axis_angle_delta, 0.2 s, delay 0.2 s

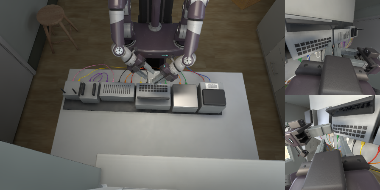R 365 -31 198, 24 71 -66, 23 -70 -67, 46. L 405 7 185, 24 -71 -66, -23 -70 67, 8. Base. Camera 914 -23 1139, -41 -4 -91, -4 100 -2

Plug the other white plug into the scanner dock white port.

right position: 0.9 2.1 -1.9; rotation: -0.02 0.06 1.00 0.3; gripper: 3.1
left gripper: 0.0
base: 0.0 0.0 0.0
